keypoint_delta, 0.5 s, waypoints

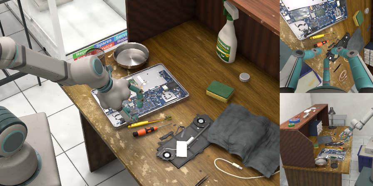R -56 1218 1106, 47 87 17, 83 -37 -42, 37, tips 0 -28 179, 24 14 179, -24 14 179. Camera 1361, -2 71 70, 100 3 0

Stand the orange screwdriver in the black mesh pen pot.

R491560494520487523509494487t500499501i500500500m500500500
